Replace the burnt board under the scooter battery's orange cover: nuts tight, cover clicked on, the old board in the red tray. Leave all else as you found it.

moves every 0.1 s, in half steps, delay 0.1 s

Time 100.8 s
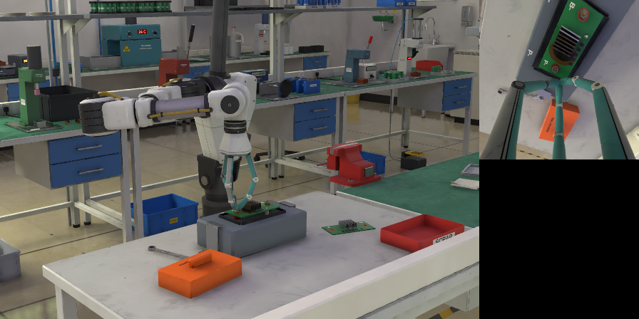C513 R493633682500600500545500411001t500494700i506503699m494504699e405570688

R495504459500608500500t500502499i498499499m502498499e496500502
Rt500506498i493496497m506496497
R499500490498530499500m507496497
Rt500506498m506496498
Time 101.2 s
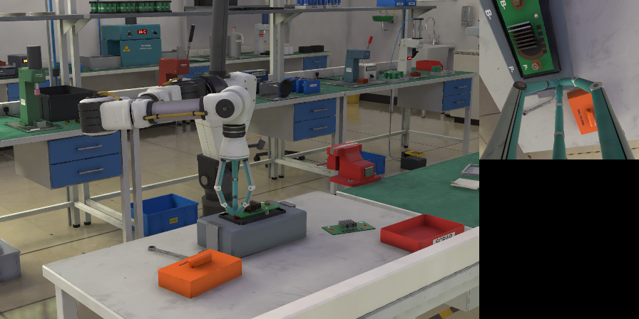C513 R492634676500600501494501400000t500495700i506503700m495504700e405570688

R501498503
hold
hold
R500496512500524500500
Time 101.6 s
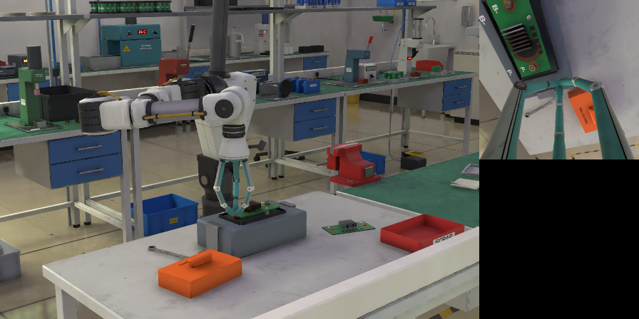C513 R492634675501600500490500401000t500496700i505504700m495504700e404569688

R500494522500552500500t500502499i497498498m503497498
R502492534500590500500t500494499i503502499m496501499
R505490544500614500500t500489500i508504500m491504500
R504490550500632500500t500489500i509505500m491505500
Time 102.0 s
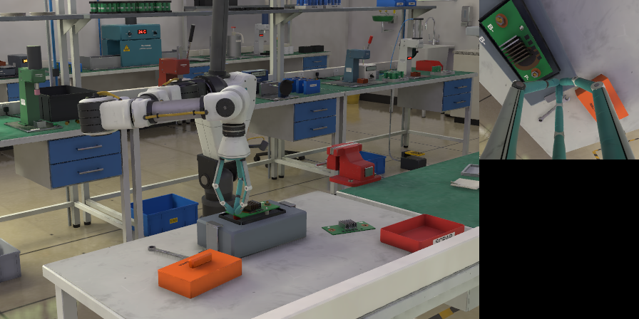C513 R492633679501600500454500411007t500490699i508505699m491505699e404570688

R504490553502640501500
R504490553502640501500
R504490550500636500500
R503492543500616500500e500496500
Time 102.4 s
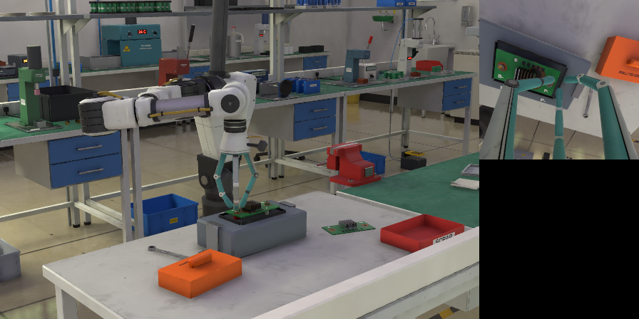C513 R493632687500600500406500466021t500483699i515509699m485509699e405570688

R502492534500592500500e499492502
R502494523500558500500
hold
hold
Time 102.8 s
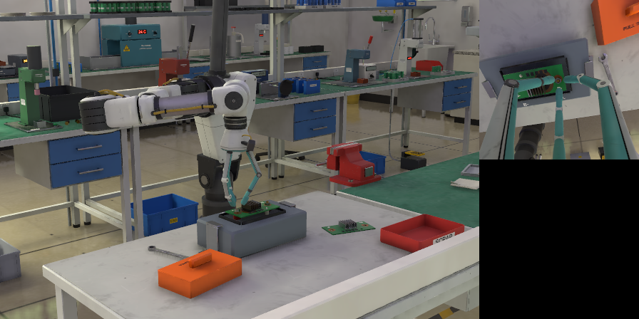C513 R493631691500600500400500506022t500483699i515509699m485509699e406568688

hold
hold
hold
R501502503500514500500
R501508503500530500500
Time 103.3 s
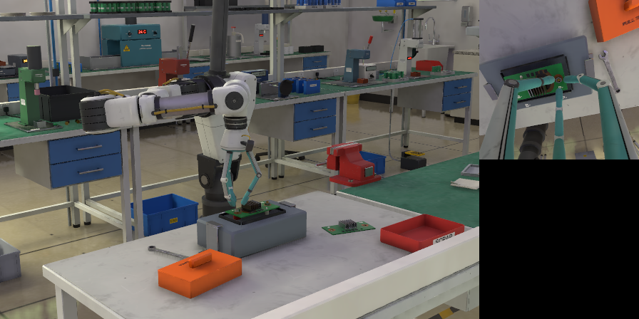C513 R493631691500600500400500508022t500483699i515509699m485509699e406568688

R501516503500548500500
R501522503501558498500
R501524503501552498500
R501524503500540500500
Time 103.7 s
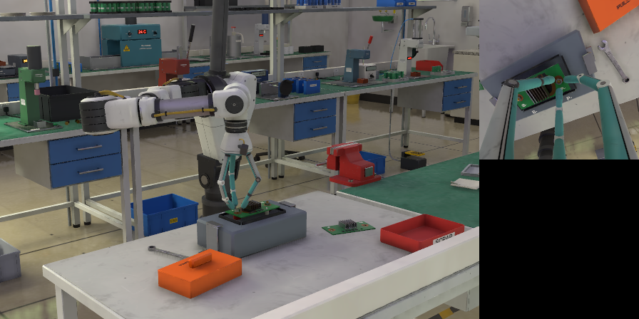C513 R494635691500600500406500535022t500483699i515509699m485509699e405569688

R501516503500524500500
hold
R500502504
R500500504t500502500i498499500m502499500
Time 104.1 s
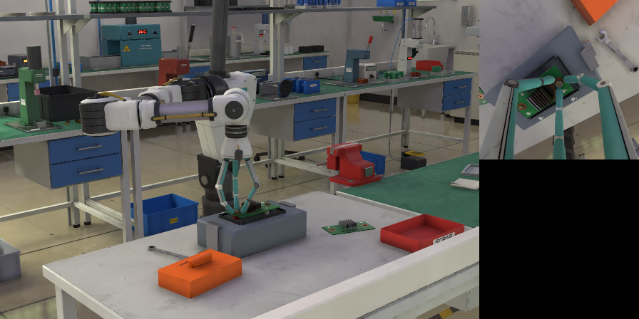C513 R494637691500600500410500544022t500483699i515509699m485509699e405570688

Rt500505500i496498500m504498500
hold
Rt500505500i496498500m504498500
R501498503500492500500t500505500i497498500m504498500
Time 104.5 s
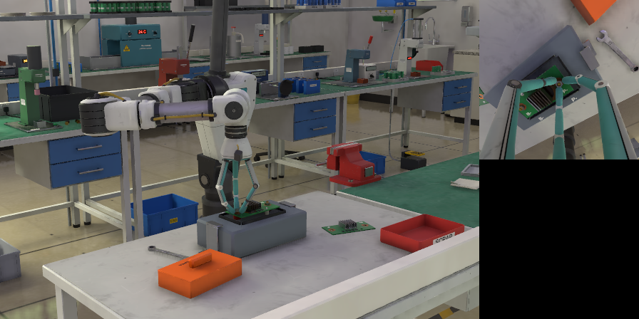C513 R494637691500600500410500544012t500488699i511507699m489506699e405570688

R501498503500452500500t500500501i496498500m504498500
R499498502500408500500t500502499i498498499m502498499
R499498502500372500500t500506497i493495497m507496497
R501498503498354499500i494495497
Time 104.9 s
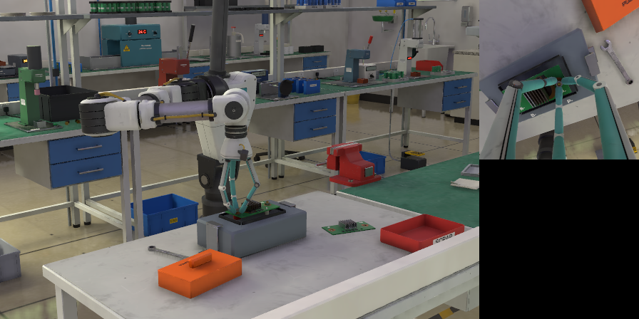C513 R494637691500600501402500518011t500488700i510506699m490505700e405570688

R500498504498348499500
R500498504498346499500e493496503
R501498503498346499500t500505499
R501498503500346500500
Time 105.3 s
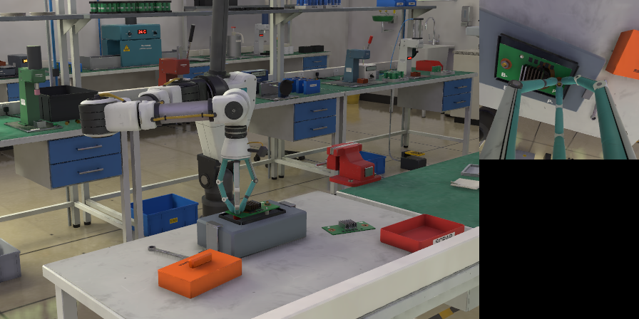C513 R494637691500600500426500433009t500489699i510506699m491506699e405570688

R501498503500346500500
R499498502500352500500
R501498503500392500500
R501498503500436500500
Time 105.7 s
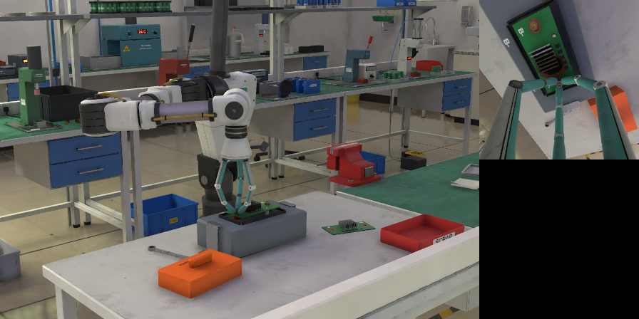C513 R494637691500600501488501401009t500489699i510506699m491506699e405570688

hold
hold
hold
hold
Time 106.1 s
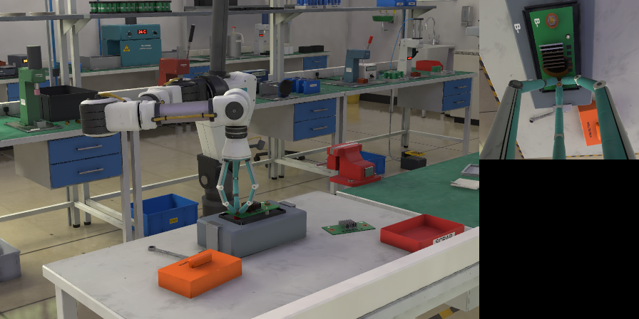C513 R494637691500600501507501400009t500489699i510506699m491506699e405570688

R501488503
R499478502498504499500
R499468494498516499500
R499466487500536500500
R498476473500568500500
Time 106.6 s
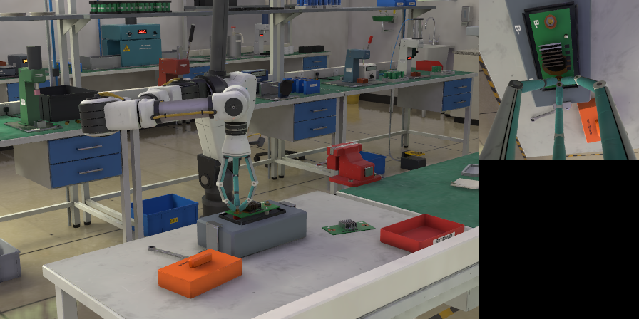C513 R493634690501600500500500400009t500489699i510506699m491506699e405570688

R497488460500596500500
R495496452500616500500e491494503
R493500448500626500500
R495502445500630500500
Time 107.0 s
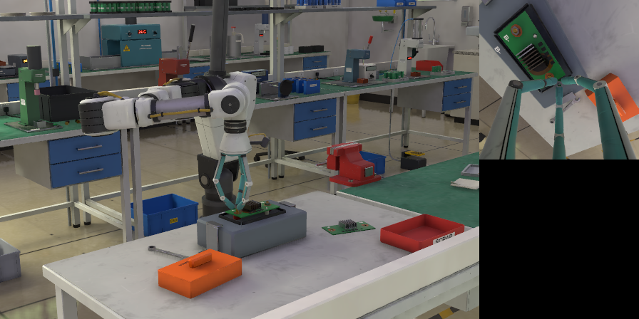C513 R493633684500600501454501411009t500489699i510506699m491506699e405570688

R497504446499628502500
R496514450499620502500
R497522457499604502500
R497534475500572500500
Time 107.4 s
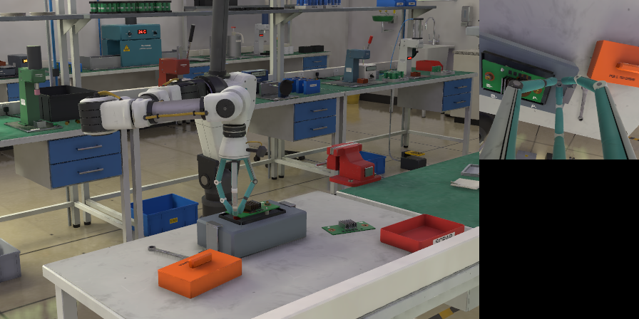C513 R492634675500600501408500460009t500489699i510506699m491506699e405569688

R499538487
R499536497i493497498m505496498
R500528500
R501516503
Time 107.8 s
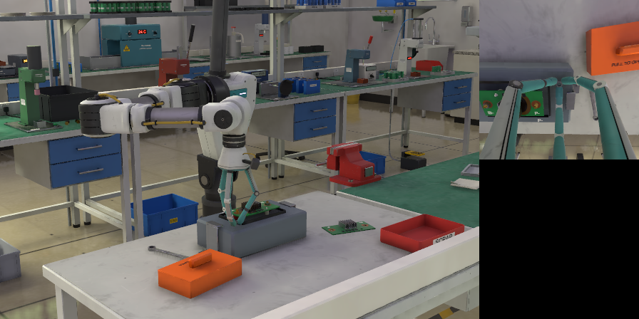C513 R492640673500600501402500483009t500489699i510506699m491505699e405571688

R500508504498500499500
hold
R500500504
hold
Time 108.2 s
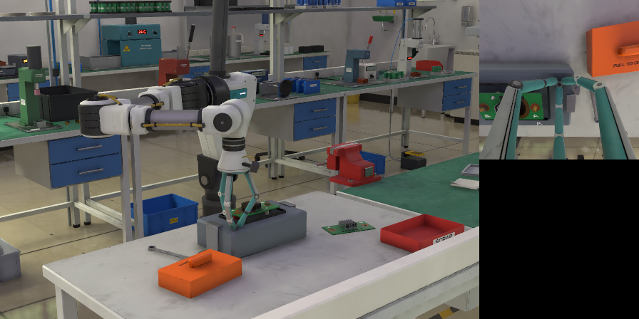C513 R492642672501600500401501483010t500489699i510506699m490505699e404571688

hold
Rt500502499i497498499m503498499
Rt500499500i500500501m501500500
Ri501501500m499501500
Rt500499500i502501500m498501500
Rt500498500i503502500m498501500
Rt500497500i503502500m497502500
Rt500495500i504502500m496502500
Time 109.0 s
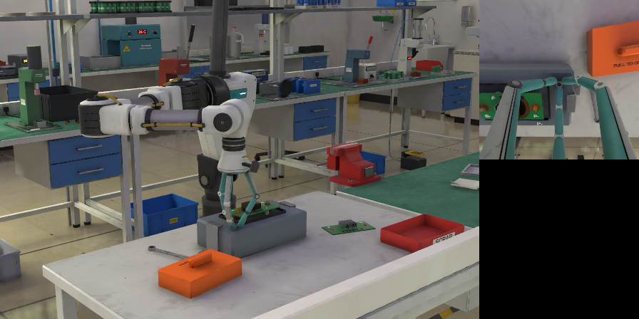C513 R492642673501600500401501483012t500488699i511507699m489506699e404571688

Ri504502500m495503500
Rt500496501i504502501
Ri503502501m497502501
R501486503i502500501m499501501
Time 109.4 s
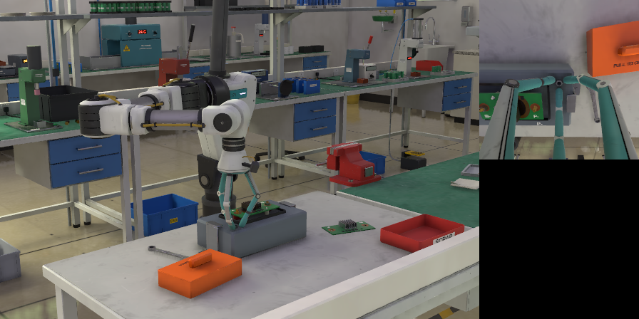C513 R492642673501600500401501483021t500484699i514509699m485509699e404571688

R501464503t500503499i497498499m503498499
R505442510500514500500t500506498i493495498m507496498
R514428523500542500500t500500499i500499500m501500500
R523436541502576501500t500497501i503501501
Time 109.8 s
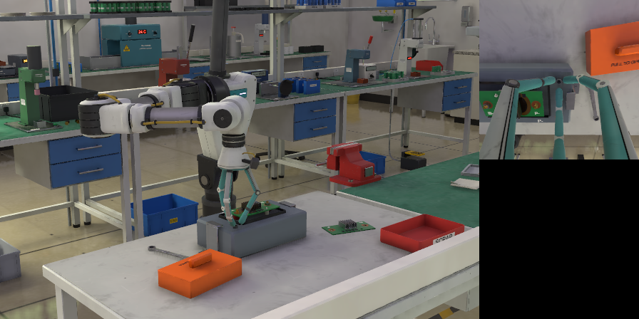C513 R492638673501600500401501484016t500486699i512507698m487507698e404571688

R533458552502604501500e526484486
R538480563502622501500
R540492566501632503500
R541498569500636500500
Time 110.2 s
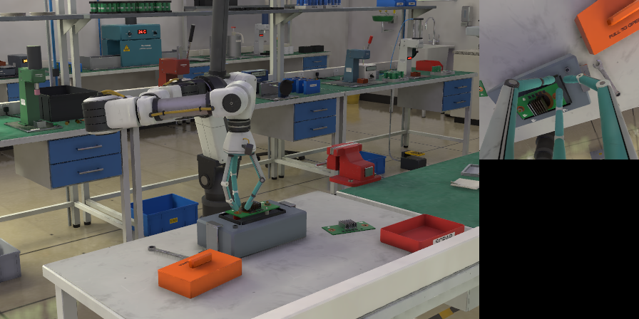C513 R497630681501600500408500539021t500483699i515508699m486509699e410568685

R541500569500638500500
R541500569500638500500e537494483
R541500569502638501500e540488483
R543500570502638501500
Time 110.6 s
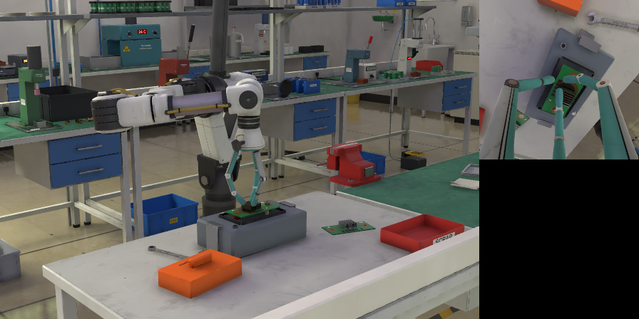C513 R504631691500600500458500591021t500483699i515508699m486509699e417567682

R541500569502638501500
R541500569500636500500
R540500566500634500500
R536498559501620498500
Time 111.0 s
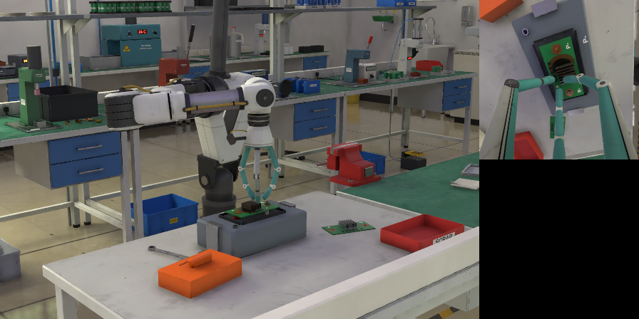C513 R509631700500600500522500598021t500483699i515508699m486509699e424565680

R530498550501598498500e536490492
R519498536501570498500
hold
hold
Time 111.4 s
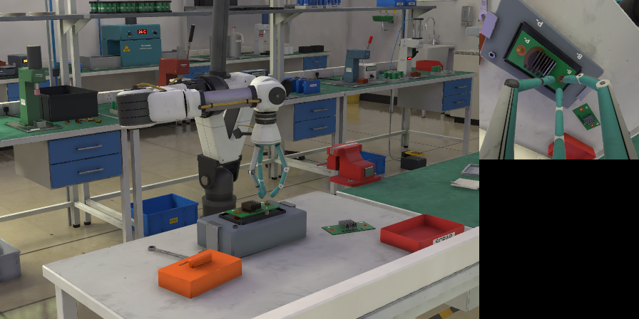C513 R515631708500600500571500570021t500483699i515508699m486509699e432563678

hold
R501498503
hold
hold
R501512503500502500500
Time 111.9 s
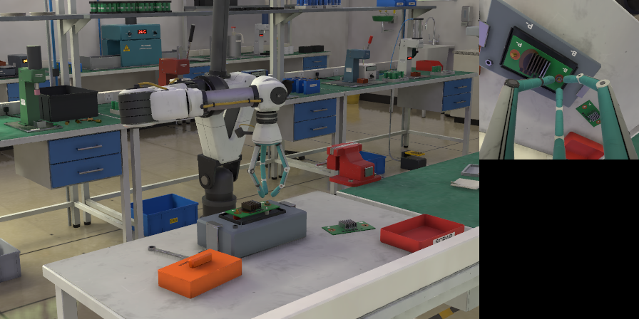C513 R515631709501600500577499564021t500483699i515508699m486509699e432563678

R501526503
R501536503
R501534503
R501522503499500502500
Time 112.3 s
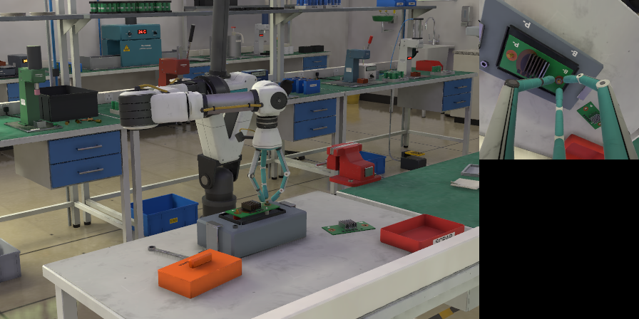C513 R515635709500600500577499563021t500483699i515508699m486509699e432564678

hold
R500504504
Rt500503500i498499500m501499500
Rt500505500i496498500m503498500
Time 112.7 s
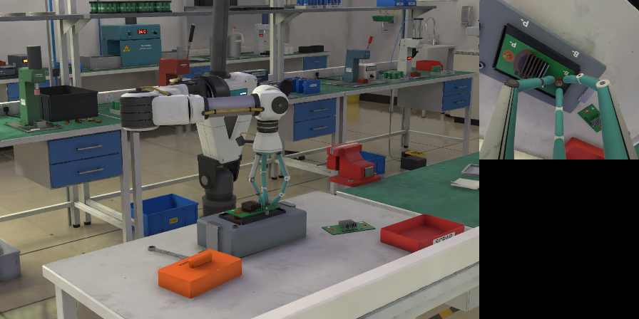C513 R515637709500600500577500563020t500484699i514508699m486509699e433565678

hold
Rt500505500i496498500m503498500
R501500503500492500500t500505500i496498500m503498500
R501500503500454500500t500505500m503498500
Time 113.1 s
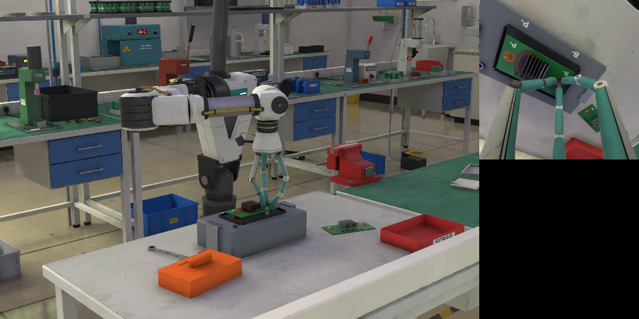C513 R515637709500600500577500564011t500489700i510506699m489507699e433565678

R501500503500410500500t500502499i498499499m502499499
R501500503501376498500t500505498i494496497m507496497e491502503
R502500501501358498500i494495497m508497497
R501500503500352500500i495495498m508498498
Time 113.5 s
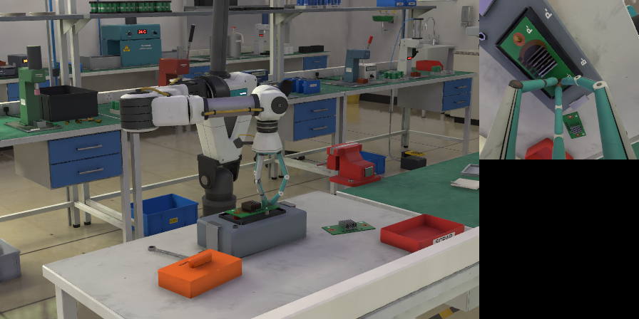C513 R515637709500600500533500594009t500490699i509506699m489505699e432566678

R502500504500350500500
R502500504500350500500
R501500503500350500500e494504501
R500500504498350499500
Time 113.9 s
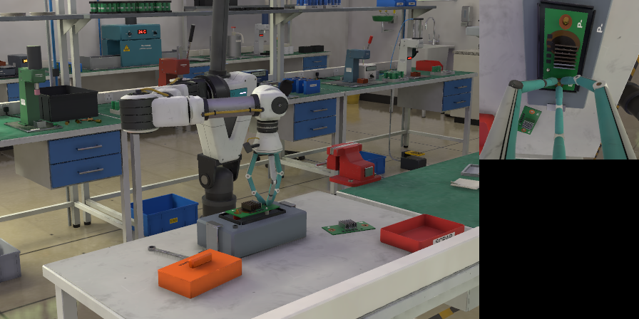C513 R515637709500600500454499589009t500490699i510505699m490506699e433567678

R500500504498348499500
R500500504500348500500
R500500504500348500500e490506501
R500500504500350500500
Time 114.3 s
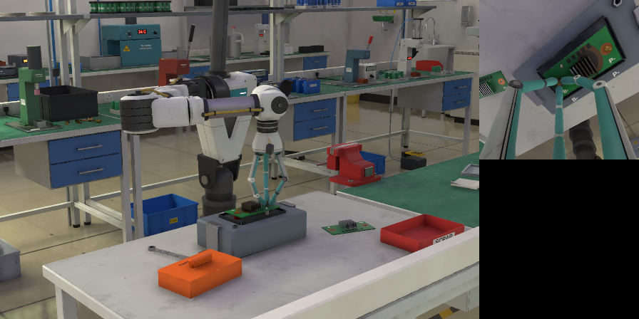C513 R515637709500600500407500538009t500490699i510505699m490506699e433567678

R500500504500350500500
R498500503500350500500e493500503
R499500502500350500500
R499500502500350500500
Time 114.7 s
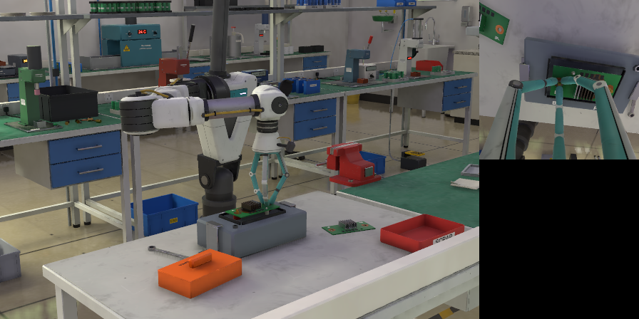C513 R515637709500600500414500450009t500490699i510505699m490506699e433567678

R499500502500350500500
R499500502500350500500
R499500502500350500500e490506501
R499500502500350500500
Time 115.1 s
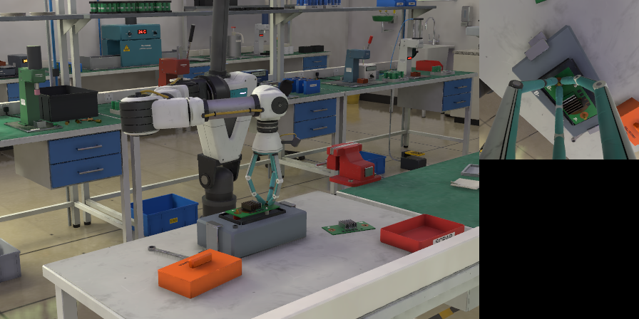C513 R515637709500600500477500403009t500489699i510505699m490506699e433568677

R499500502500350500500m505497498
R501500503500350500500e494502501
R501500503498350499500
R501500503498350499500
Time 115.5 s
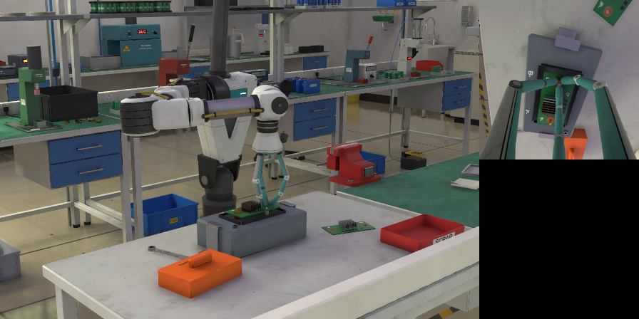C513 R515637709500600500554500416009t500489699i510505699m490506699e433568677

R499500502498358499500
R499500502500396500500
R499500502500438500500
hold
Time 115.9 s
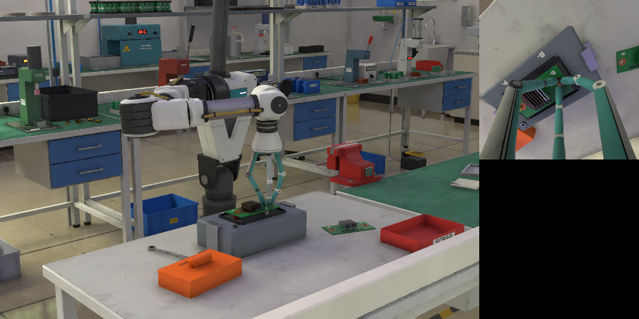C513 R515637709500600500593500465009t500489699i510505699m490506699e432569677

hold
hold
hold
Rt500504499i496496499m504499499
R501500503500510500500t500501500i499499500m501500500
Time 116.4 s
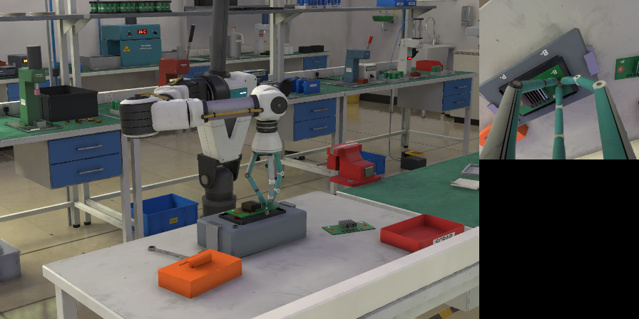C513 R515637709500600500595500469009t500490699i510505699m490506699e432569677

R501500503500548500500t500499500i501500500m499500500e496492502
R501500503500590500500t500499500i501501500m499500500
R501500503500626500500t500498500i502501500m498501500
R501500503500644500500t500497500i502502500m498501500
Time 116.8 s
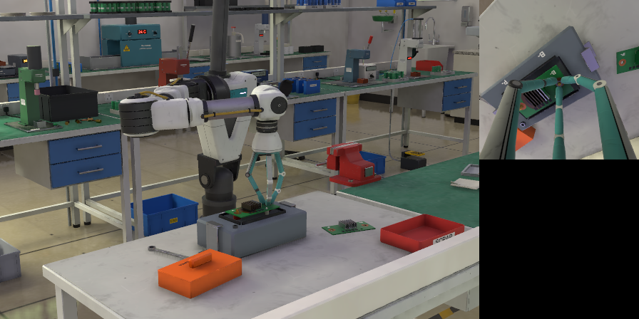C513 R515637709500600500588500452012t500489699i511505699m489506699e432568677

R501500503500650500500t500496500i503503500m496502500
R501500503500652500500t500496500i503503500e496496502
R501498503500652500500m496501500
R501498503500652500500t500497500i502502500m497501500
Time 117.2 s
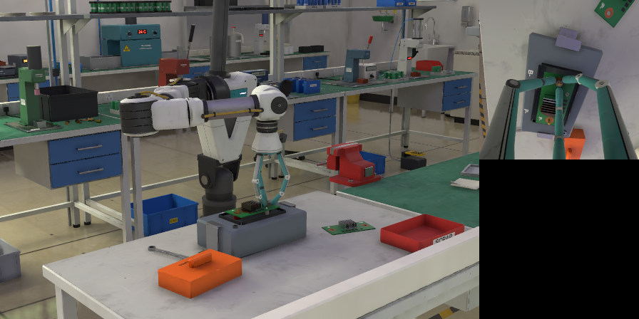C513 R515637709500600500530500404018t500485699i514507699m486508699e433568677

R501498503500652500500i501502500
R501498503500652500500m501500500e490500501
R501498503500650500500m501500500
R500498504500650500500t500505499i494497499m506497499
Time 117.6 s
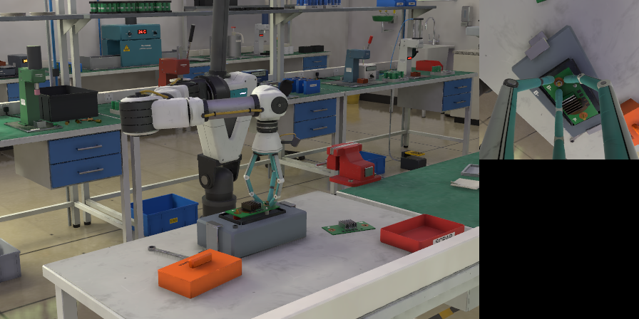C513 R515637709500600500450500413024t500482699i515509699m484509699e433568677

R500498504500650500500i493496498m505497498e492496502
R501498503500650500500t500505499m505497499
R501498503500650500500t500497501i504502501m497502501
R501498503500650500500i505503502m496502502
